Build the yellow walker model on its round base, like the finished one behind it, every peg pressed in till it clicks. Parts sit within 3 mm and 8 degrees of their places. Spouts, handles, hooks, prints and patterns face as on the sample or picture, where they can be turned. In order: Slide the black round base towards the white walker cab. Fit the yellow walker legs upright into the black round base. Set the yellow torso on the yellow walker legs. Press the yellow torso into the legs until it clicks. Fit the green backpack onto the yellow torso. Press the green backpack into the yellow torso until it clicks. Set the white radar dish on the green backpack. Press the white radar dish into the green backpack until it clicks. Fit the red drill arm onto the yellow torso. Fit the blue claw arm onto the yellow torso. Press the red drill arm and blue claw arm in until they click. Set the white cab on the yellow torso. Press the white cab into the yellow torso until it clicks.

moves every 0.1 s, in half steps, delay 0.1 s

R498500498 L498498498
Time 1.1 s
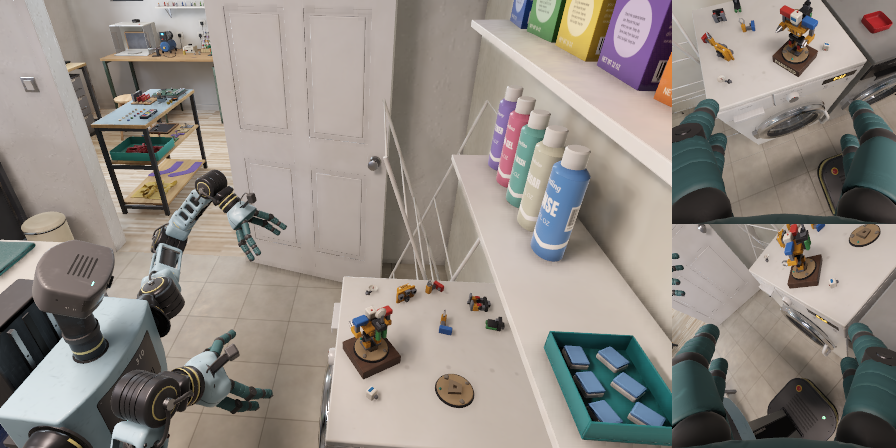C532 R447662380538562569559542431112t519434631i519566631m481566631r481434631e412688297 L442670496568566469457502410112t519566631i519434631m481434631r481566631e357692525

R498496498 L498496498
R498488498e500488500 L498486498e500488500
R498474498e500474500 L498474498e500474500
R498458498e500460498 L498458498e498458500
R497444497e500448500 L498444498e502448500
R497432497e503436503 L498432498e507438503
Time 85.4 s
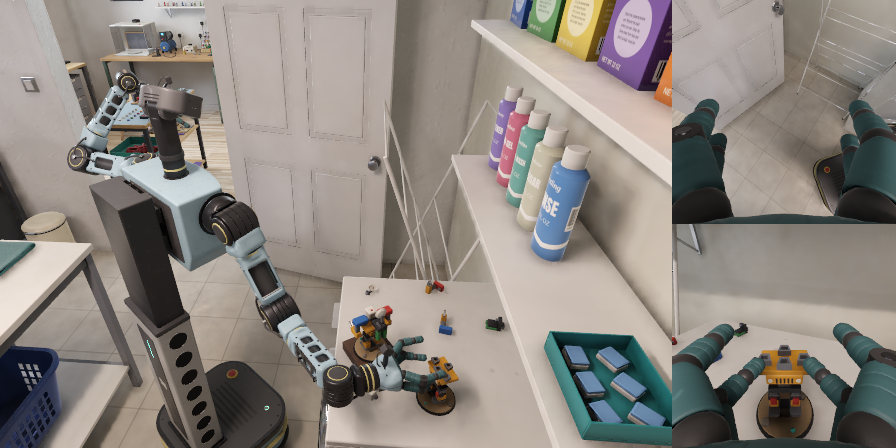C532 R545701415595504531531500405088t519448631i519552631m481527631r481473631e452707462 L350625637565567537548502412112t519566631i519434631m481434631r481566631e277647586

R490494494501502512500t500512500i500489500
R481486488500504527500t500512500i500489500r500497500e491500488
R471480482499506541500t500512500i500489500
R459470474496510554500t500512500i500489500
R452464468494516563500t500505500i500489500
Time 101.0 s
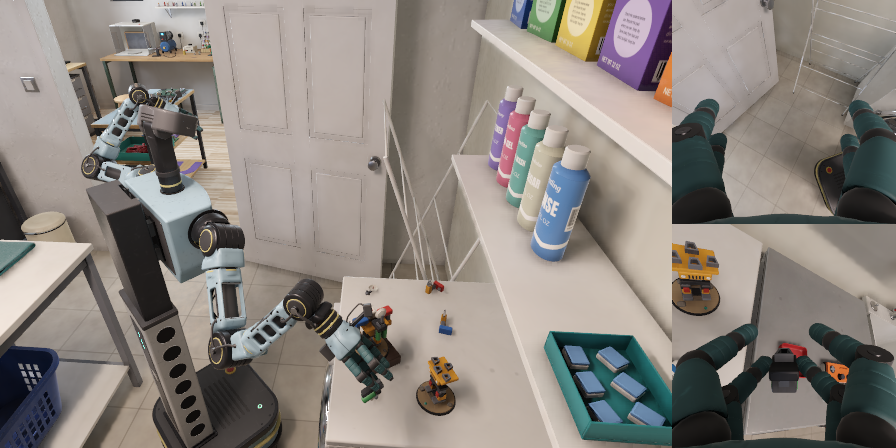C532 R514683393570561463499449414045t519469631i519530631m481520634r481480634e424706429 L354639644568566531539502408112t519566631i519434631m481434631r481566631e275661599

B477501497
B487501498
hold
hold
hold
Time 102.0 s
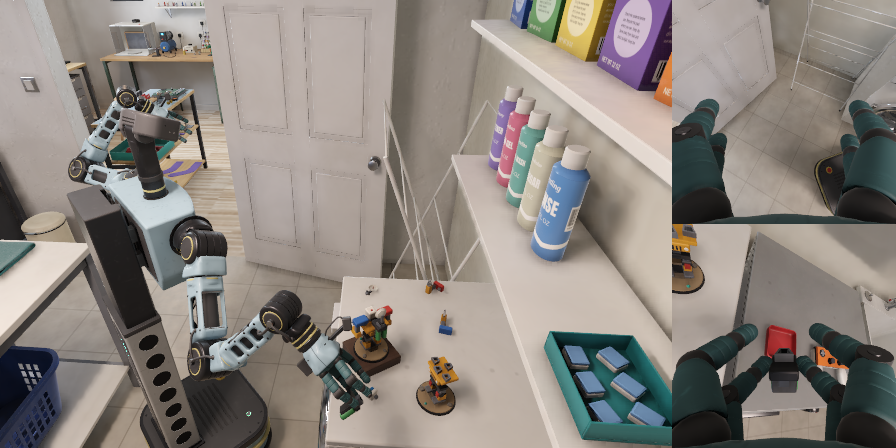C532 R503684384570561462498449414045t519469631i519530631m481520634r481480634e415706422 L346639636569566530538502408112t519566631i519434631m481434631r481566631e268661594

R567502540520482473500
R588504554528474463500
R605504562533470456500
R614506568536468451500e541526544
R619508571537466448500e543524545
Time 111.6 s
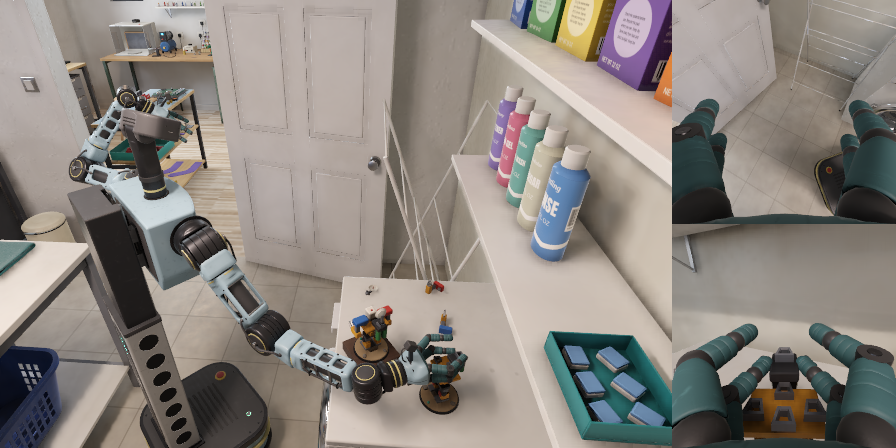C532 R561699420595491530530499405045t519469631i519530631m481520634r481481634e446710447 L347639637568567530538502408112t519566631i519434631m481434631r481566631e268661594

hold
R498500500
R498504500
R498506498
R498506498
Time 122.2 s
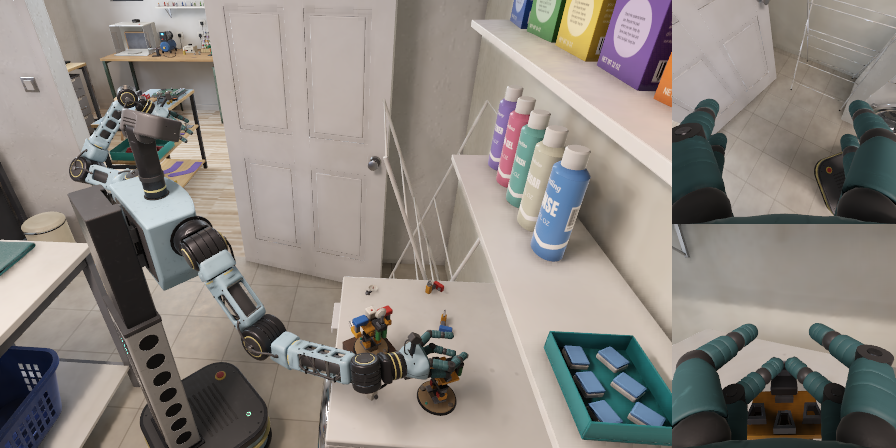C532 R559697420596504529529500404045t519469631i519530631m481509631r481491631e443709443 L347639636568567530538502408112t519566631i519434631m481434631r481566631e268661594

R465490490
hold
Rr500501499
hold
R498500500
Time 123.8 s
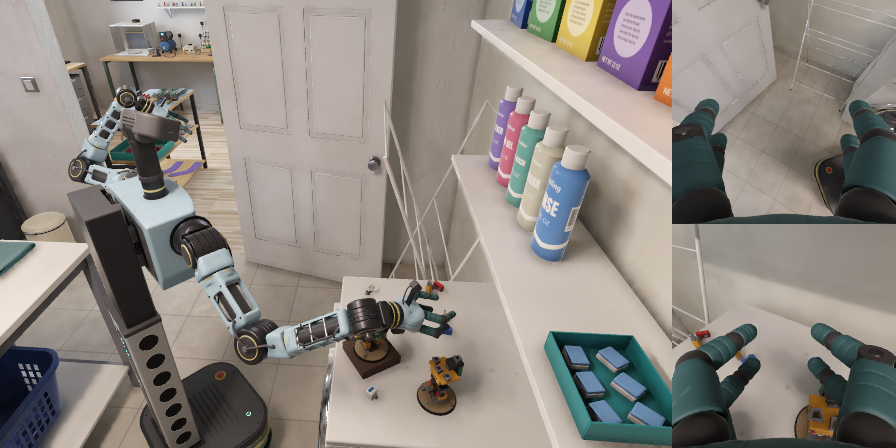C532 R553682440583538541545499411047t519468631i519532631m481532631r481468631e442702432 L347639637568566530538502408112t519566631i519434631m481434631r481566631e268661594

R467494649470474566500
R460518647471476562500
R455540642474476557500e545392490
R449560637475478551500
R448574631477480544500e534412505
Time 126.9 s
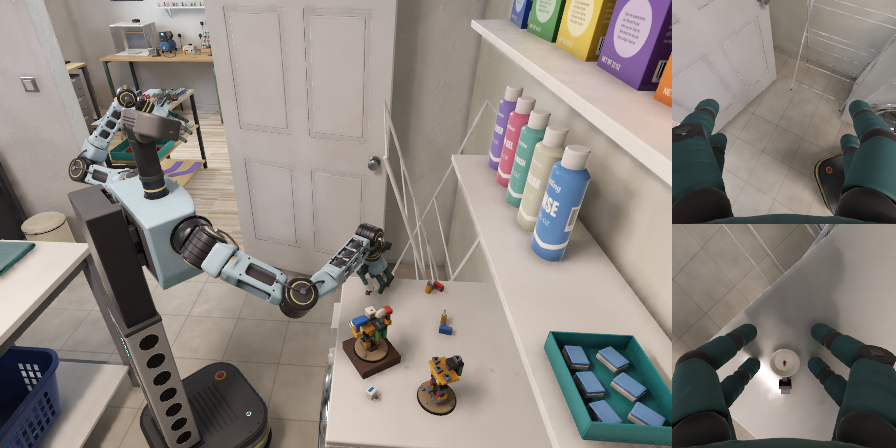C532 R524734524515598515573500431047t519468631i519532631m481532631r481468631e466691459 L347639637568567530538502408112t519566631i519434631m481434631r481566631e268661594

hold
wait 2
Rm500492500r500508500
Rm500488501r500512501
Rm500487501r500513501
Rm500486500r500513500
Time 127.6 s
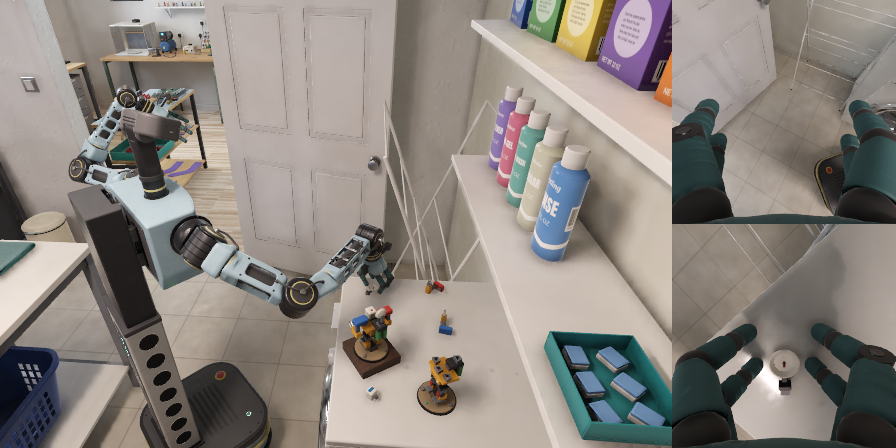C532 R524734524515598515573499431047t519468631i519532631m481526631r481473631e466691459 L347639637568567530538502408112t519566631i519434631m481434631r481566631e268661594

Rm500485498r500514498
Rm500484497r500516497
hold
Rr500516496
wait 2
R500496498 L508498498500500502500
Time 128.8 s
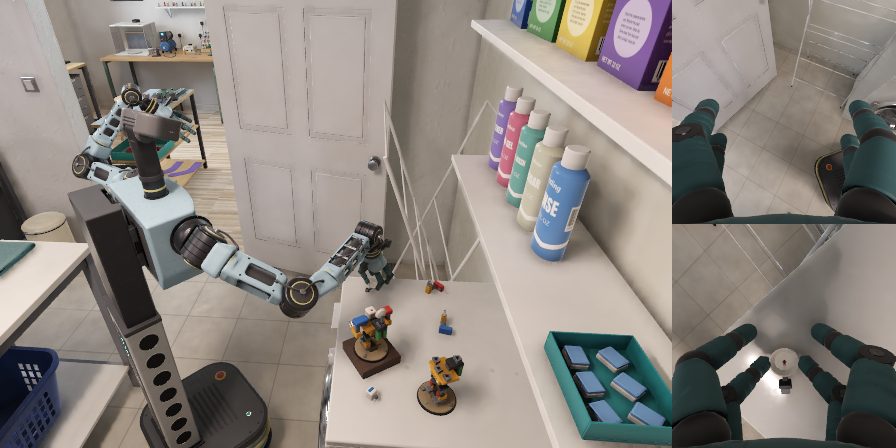C532 R523730525515597517572501431047t519468631i519532631m481522634r481479633e466690458 L351639637565570529538503408112t519566631i519434631m481434631r481566631e270658598

R450404569535508490500e499496488 L599508494494500518500
R442400579540508489500 L601514491491500512500
R438398586544508488500 L598522490487498505500
R434396589547506489500 L593528487485496497500
R435396591547502489500 L589538484481494490500
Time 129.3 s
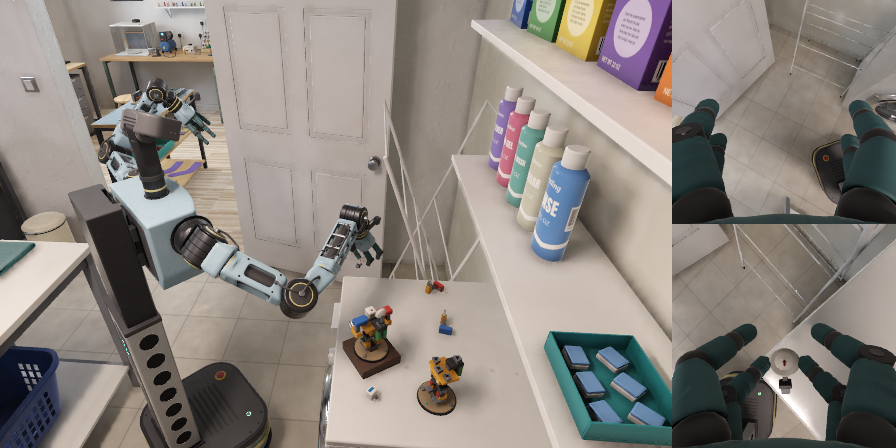C532 R516714536522592533569509428047t519468631i519532631m481522634r481479633e466690457 L368641636557578527538504407112t519566631i519434631m481434631r481566631e286654616

R435396591545500490500 L586546482479492482500
R437396590543498490500 L582554483479488478500
R437396592541498491500 L579558486480486476500
R437396592537498493500 L577562488484484477500
R438396594534498494500 L573564489491486479500
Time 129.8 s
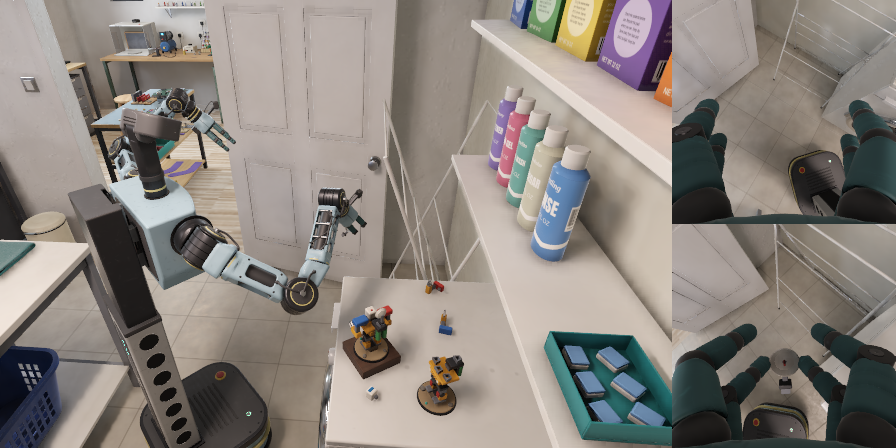C532 R503692557530575560570526433047t519468631i519532631m481522634r481479633e466692463 L387650633562576519543487411112t519566631i519434631m481434631r481566631e292655620

R438396594530498495500 L569562488496488482500
R439398592524498497500 L560556486499490488500
R442404587520500497500e508466590 L546544485
R448412576516500498500 L532530489501494496500
R460430558
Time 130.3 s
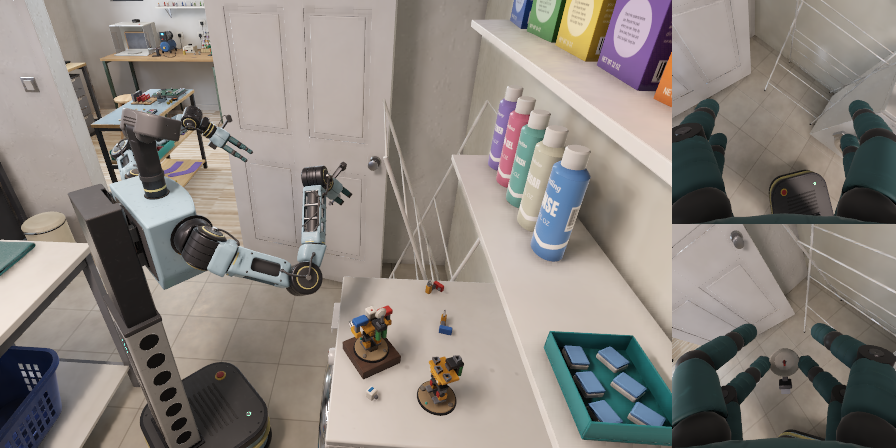C532 R492672575531562572571536439047t519468631i519532631m481522634r481479633e468689479 L400662631568570522549479415112t519566631i519434631m481434631r481566631e294657621

R470450540508500500500 L507508494
R483472522 L501502496502500500500
hold
hold
hold
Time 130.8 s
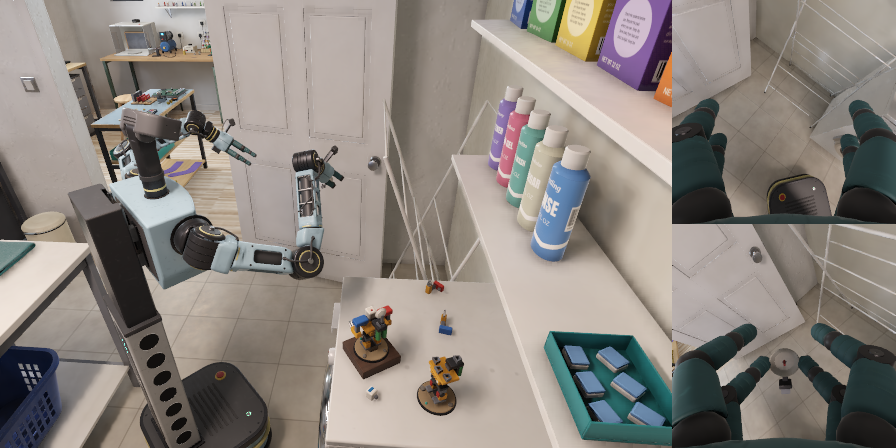C532 R486663584532558575571539441047t519468631i519532631m481522634r481479633e468685488 L402664630568569523550479416112t519566631i519434631m481434631r481566631e296657622

hold
hold
hold
R501500494 L499498496
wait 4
R500498498
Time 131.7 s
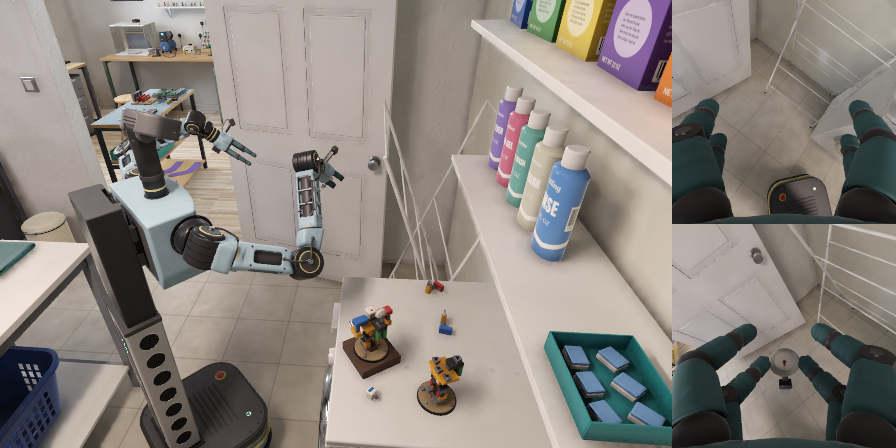C532 R486663584532557576571539441047t519468631i519532631m481522634r481479633e468685488 L403664630568569523550480416112t519566631i519434631m481434631r481566631e296657622

B501499495
B503496487
B504493477
B506490468
B507487459
B509484451
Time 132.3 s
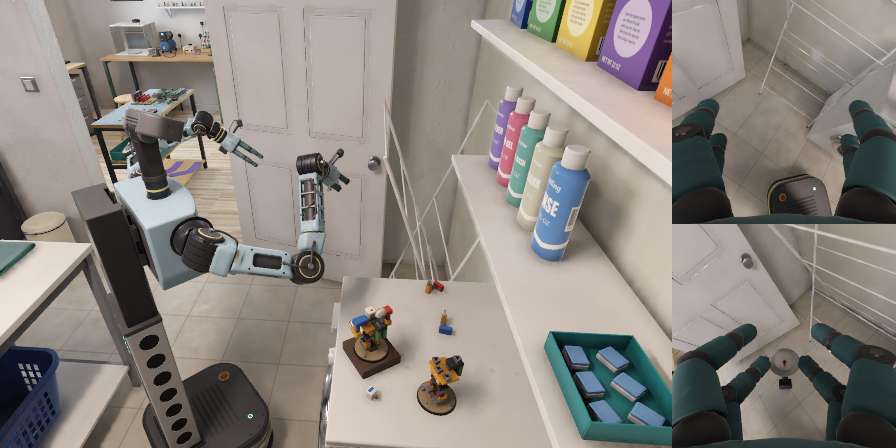C532 R493662575536558573567539437047t519468631i519532631m481522634r481479633e469685480 L412664627569569519545479413112t519566631i519434631m481434631r481566631e306658625

B510482443
B511480436
L499498496 B511478430
B512476425
B513475421
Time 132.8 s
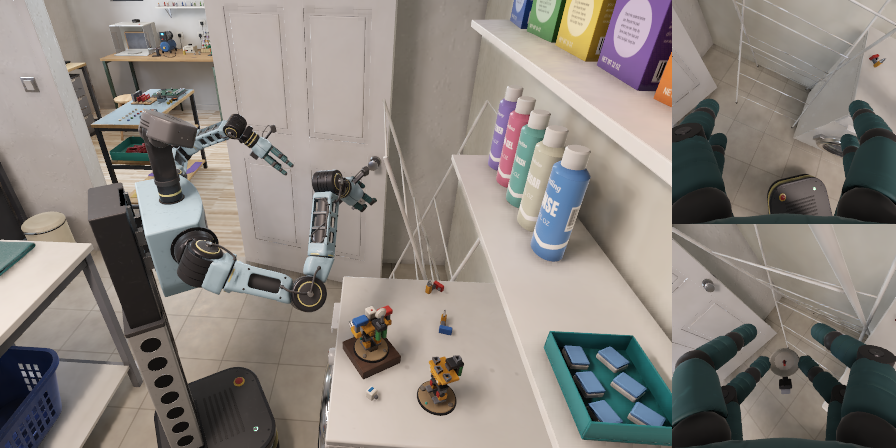C532 R515663540551558564552539424047t519468631i519532631m481522634r481479633e472685452 L447664607572569504525479405112t519566631i519434631m481434631r481566631e341658628

B513474418
B513473416
B514473414
B514473415
B513474416
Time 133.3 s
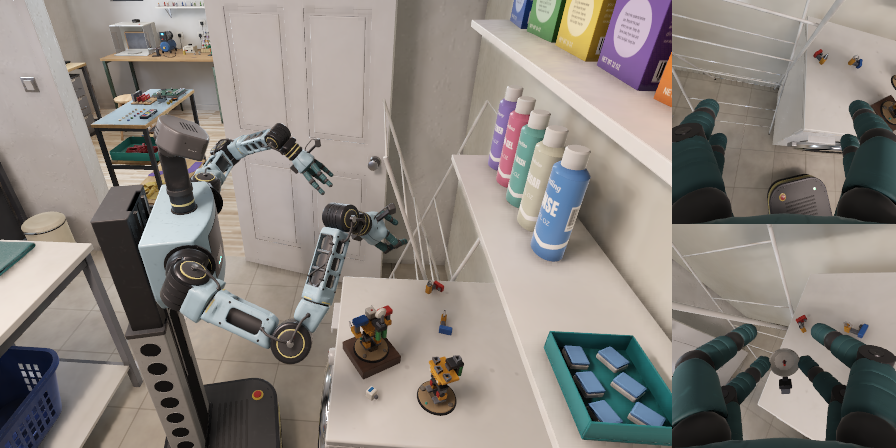C532 R531663484567557547528539412047t519468631i519532631m481522634r481479633e464685413 L486664569570569483496480402112t519566631i519434631m481434631r481566631e391657619

B513474419
B513476423
B512477428
B511479433
B510481439
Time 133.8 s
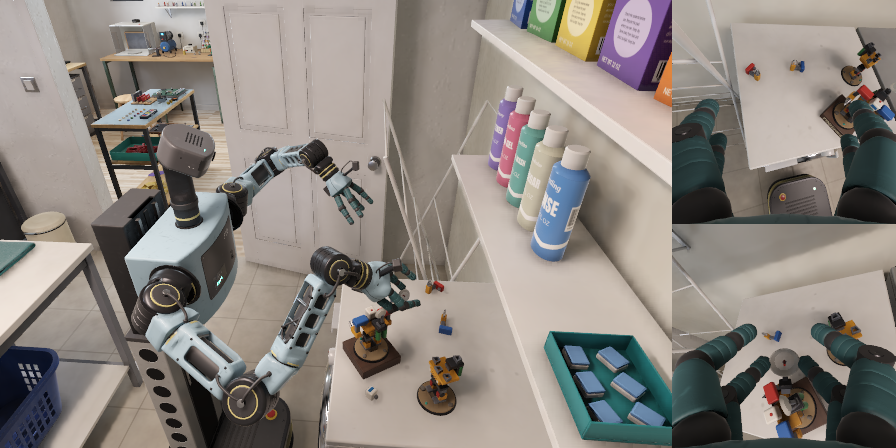C532 R531663428578557526502539408047t519468631i519532631m481522634r481479633e446685380 L511664522562569464469480407112t519566631i519434631m481434631r481566631e435657598

B509483446
B508486454
B506489463
B505492473
B503494482
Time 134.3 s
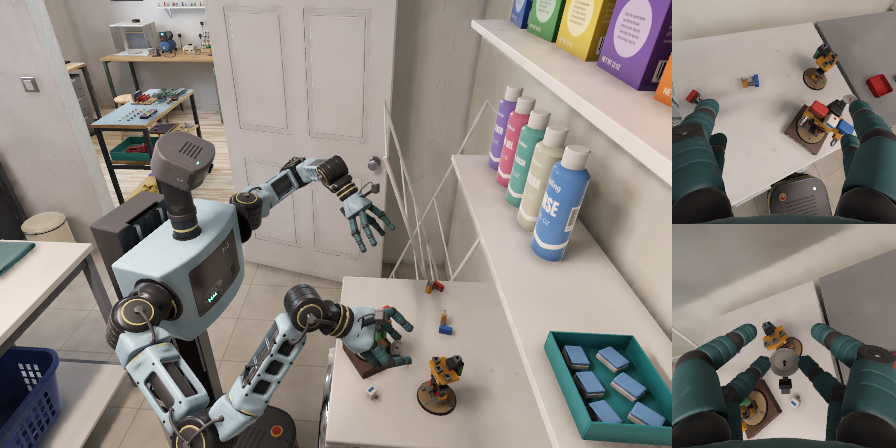C532 R522663393581557511485539409047t519468631i519532631m481522634r481479633e430685361 L520664488554569453452480415112t519566631i519434631m481434631r481566631e459657577

hold
hold
hold
hold
hold
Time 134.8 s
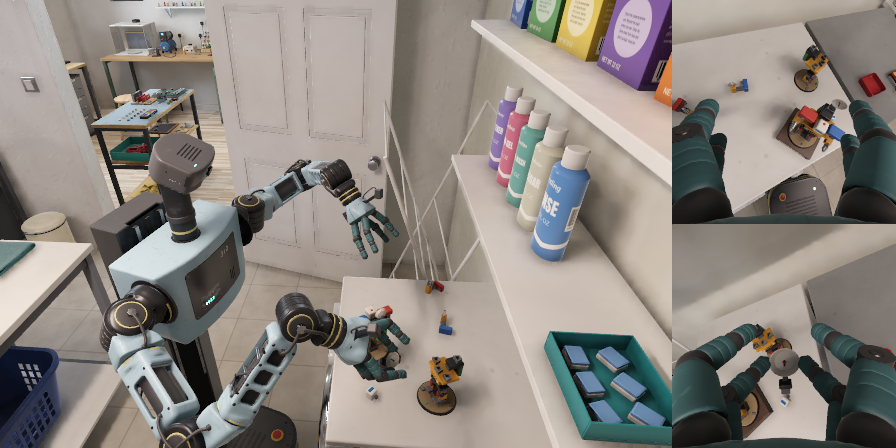C532 R520662387581557508482539410047t519468631i519532631m481522634r481479633e427685358 L521664483553569451449480416112t519566631i519434631m481434631r481566631e463657573

hold
hold
hold
hold
R506504507499498494500 L505506497498500498500
R518510516497494488500 L514514491493498495500
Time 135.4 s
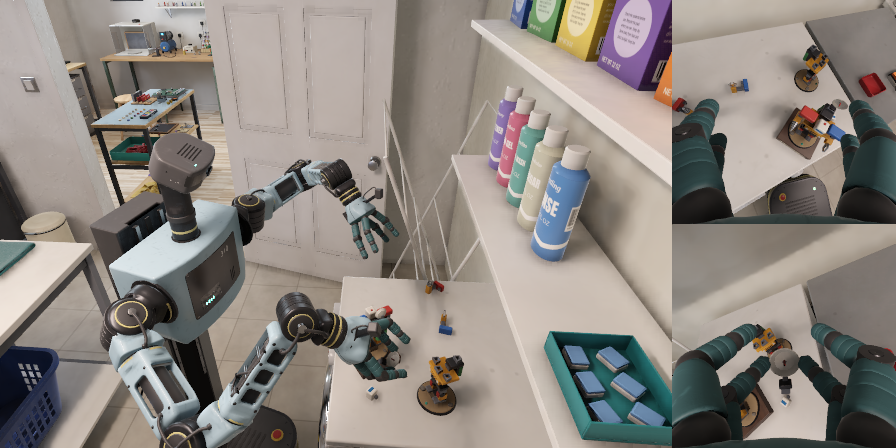C532 R520662387581557508482539410047t519468631i519532631m481522634r481479633e427685358 L521664483553569451449480416112t519566631i519434631m481434631r481566631e463657573

R539522534494488475500 L534532480487496489500
R561534552489482461500 L554548469480494484500
R582546570486476446500 L572566457473496480500
R597554582481474435500 L584578448466498477500
R605560591479474427500e497568558 L590586438463504474500
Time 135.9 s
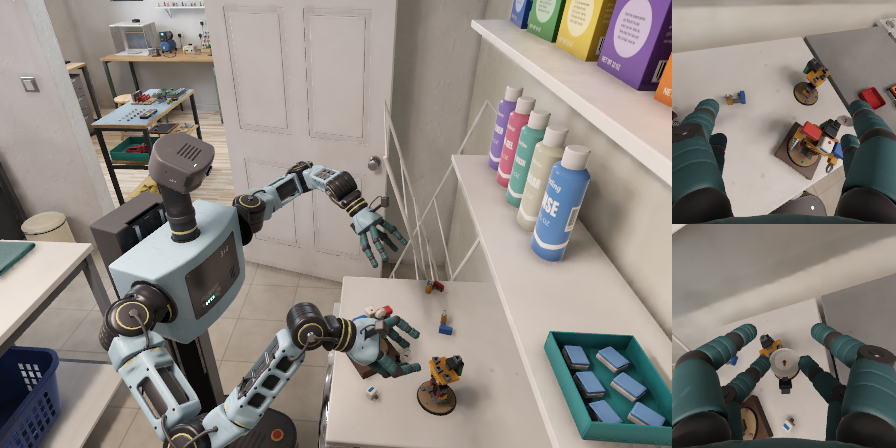C532 R529666394589543513495536407047t519468631i519532631m481522634r481479633e426691361 L529670479558561447450475417112t519566631i519434631m481434631r481566631e463659573

R608562594476478423500e508560570 L592590434463510472500
R606564595476480423500e521550583 L592592434465516471500
R601566592477484425500 L588594435467522471500
R581568578481488437500 L577592435471528470500
R562568564484492450500 L567590435474530469500
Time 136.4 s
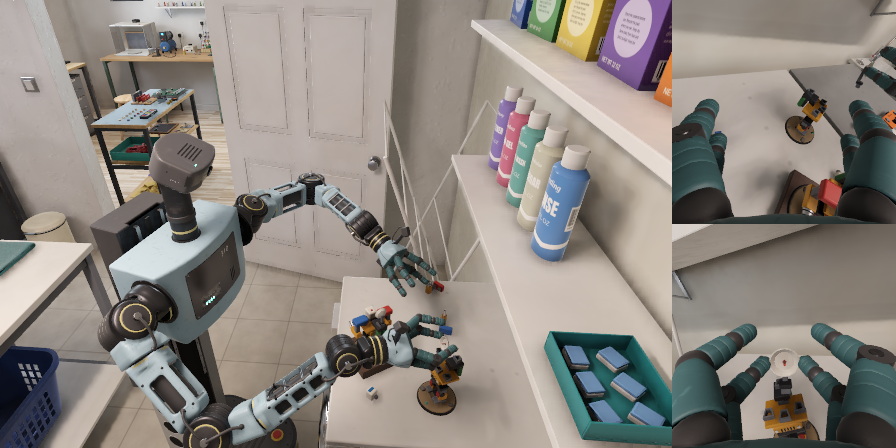C532 R551677411597501523523517404047t519468631i519532631m481522634r481479633e429702375 L547686466563536431440466428112t519566631i519434631m481434631r481566631e470669568

R539562544490494465500 L556588432480534466500e569498425
R523552528493496477500 L543588427485538460500e577484408
R509538514 L525588420492544457500
L506586419498548457500
L491572424502544463500
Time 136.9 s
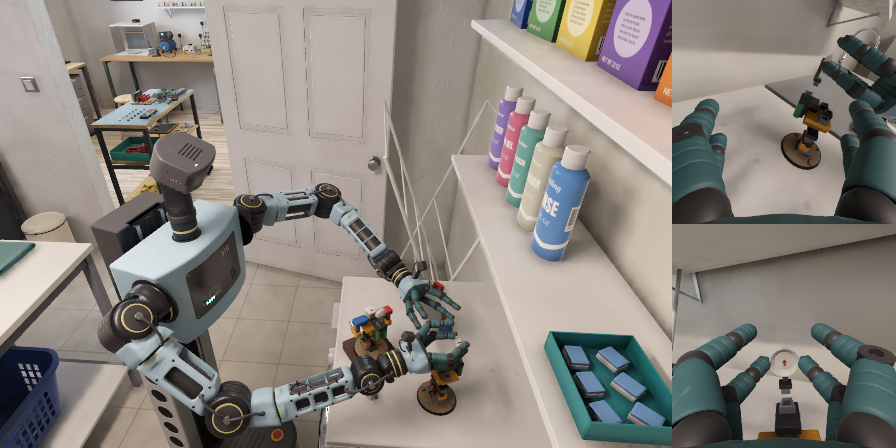C532 R560688420594479528530504405047t519468631i519532631m481522634r481479633e433704388 L558704452549513414418473449112t519566631i519434631m481434631r481566631e482671553

L482554440502534471500
L482536459502522481500
R496498501 L486520476502512489500
hold
hold
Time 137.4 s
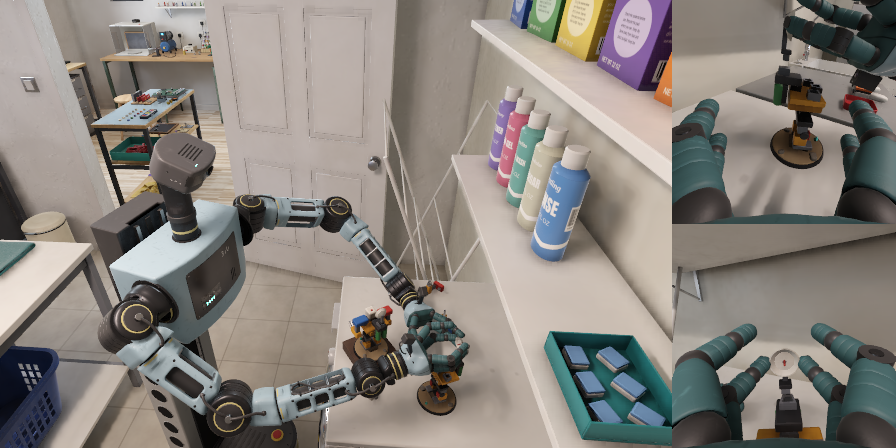C532 R560689421594479528530503405047t519468631i519532631m481522634r481479633e434704389 L556715441531505405406489469112t519566631i519434631m481434631r481566631e489675539

hold
L498498498
hold
R498500498
R499502496
R499504496
R499508496
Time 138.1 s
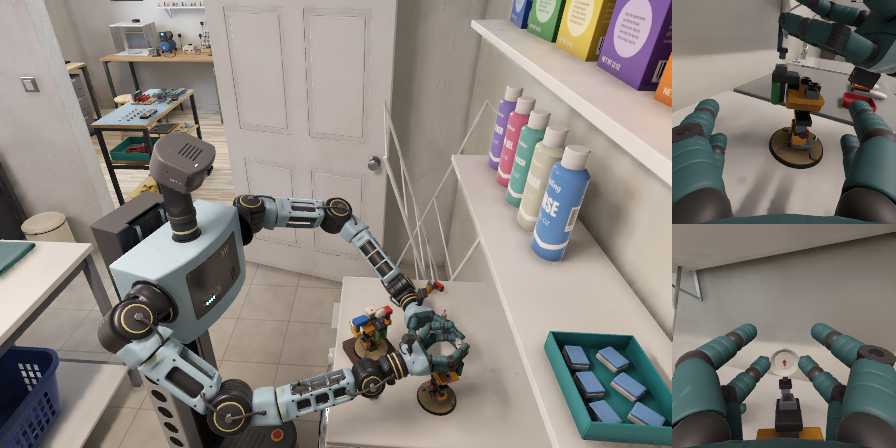C532 R561690421594479528530503405047t519468631i519532631m481522634r481479633e434704389 L556715440530505405405490469112t519566631i519434631m481434631r481566631e489675538

R497510497500502498500
R498512498
R496512499
R496512499500500500500
hold
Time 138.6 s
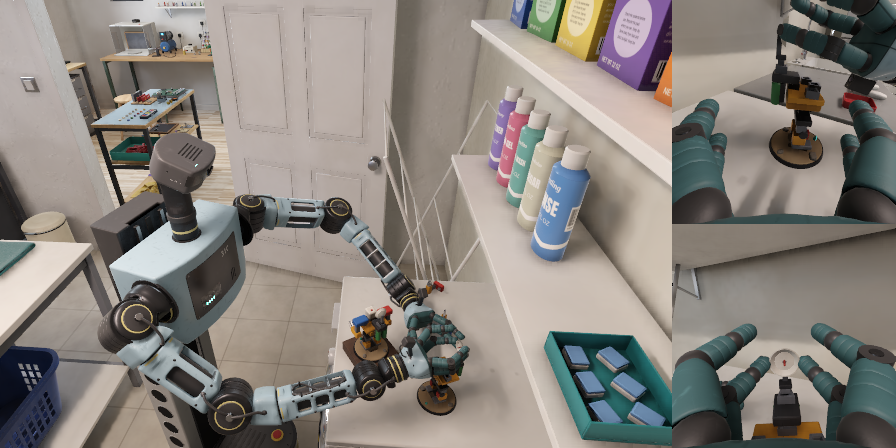C532 R561692420594478528529503404047t519468631i519532631m481522634r481479633e434704390 L556715440530505405405490469112t519566631i519434631m481434631r481566631e489675538

hold
hold
hold
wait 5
Rm500510500r500488500
Rm500515500r500485500
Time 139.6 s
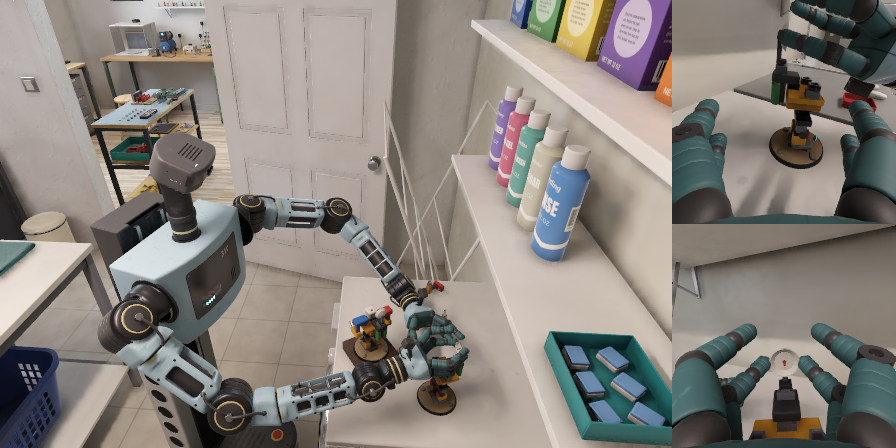C532 R561693420594478528529503404047t519468631i519532631m481522634r481479633e434704390 L556715440530505405405490469112t519566631i519434631m481434631r481566631e489675538

Rm500515499r500485499
Rm500507499r500492499
Rm500499498r500501498
Rm500495498r500505498
hold
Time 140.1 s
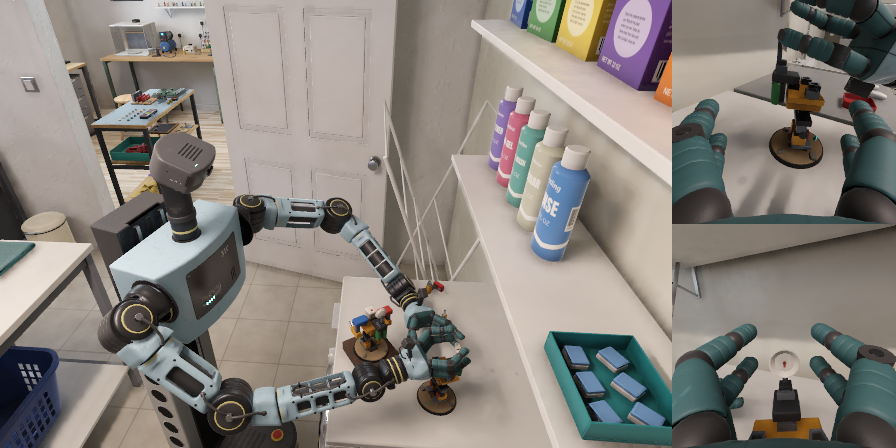C532 R561693420594478528529503404047t519468631i519532631m481533633r481466632e434704390 L556715440530505405405490469112t519566631i519434631m481434631r481566631e489675538

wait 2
Lm500503500
Lm500514503
Lm500520505
Lm500520504
Lm500516502
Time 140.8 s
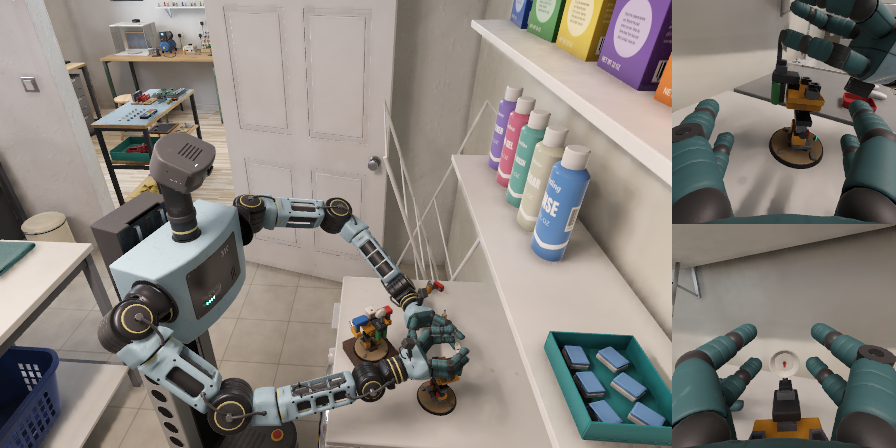C532 R561693420594478528529503404047t519468631i519532631m481530631r481470631e434704390 L556715440530505405405490469112t519566631i519434631m481441633r481566631e489675538

Lm500511500
Lm500508499
Lm500507498
Lm500507498
Lm500507498
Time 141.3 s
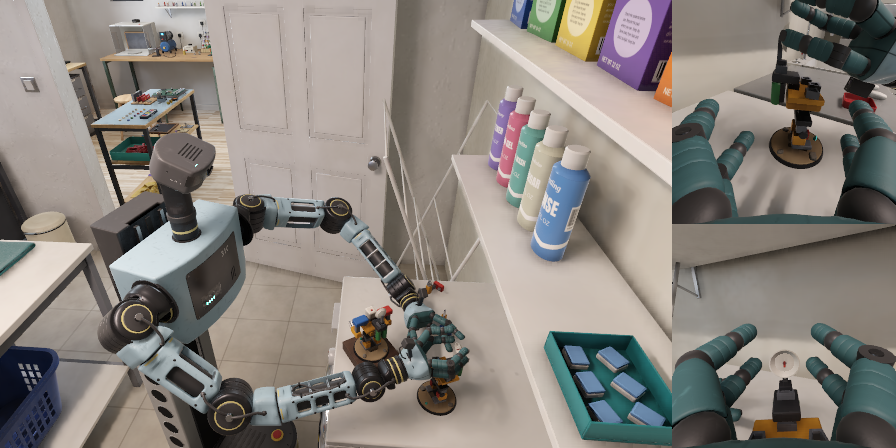C532 R561693420594478528529503404047t519468631i519532631m481530631r481470631e434704390 L556715440530505405405490469112t519566631i519434631m481462635r481566631e489675538

Lm500508497
hold
hold
R498498500497500507500 Lm500502499
R500500500493500516500
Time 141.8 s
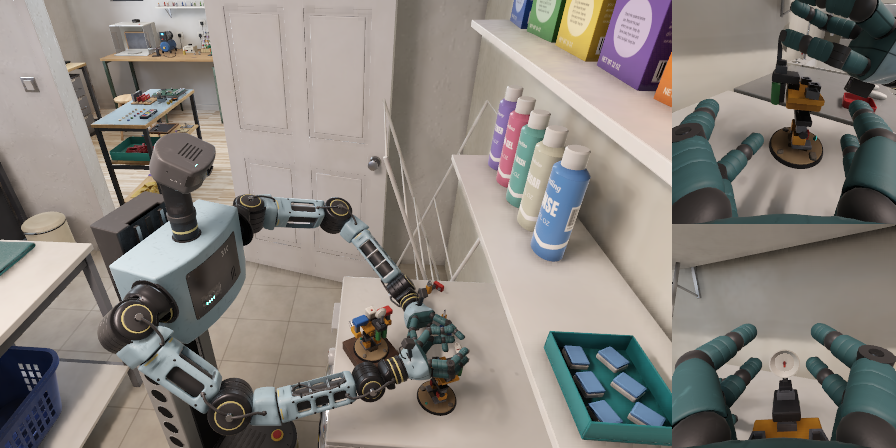C532 R561693420594478528529503404047t519468631i519532631m481530631r481470631e434704390 L556715440530505405405490469112t519566631i519434631m481472631r481566631e489675538

R502502502490498529500
R507504503486498538500 L497498497
R507504505484498545500 L498498484
R509508504482498547500 L499500469
R509510502481498550500 L498500447
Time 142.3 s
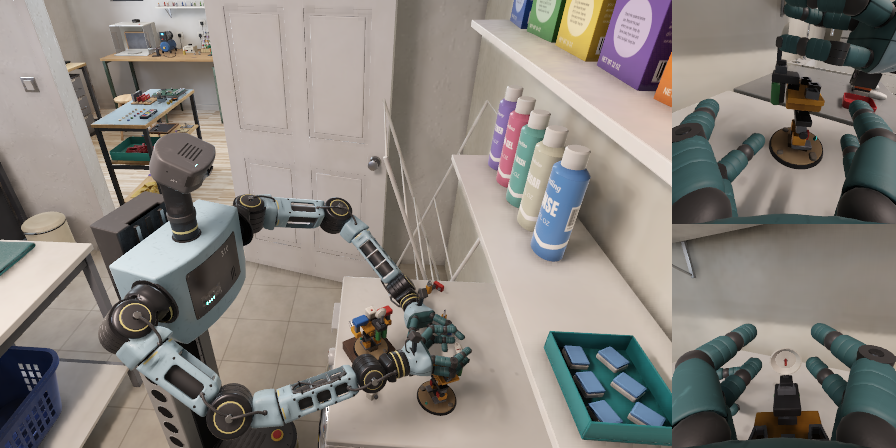C532 R562694421595497530530502405047t519468631i519532631m481530631r481470631e436699384 L556715440530505405405490469112t519566631i519434631m481473631r481566631e489675538

R508510500481498550500 L499502433
R505508497484500545500 L502500428
R503504497488500536500 L507502431
R500500498491500523500 L509500440
R498498500 L511498448
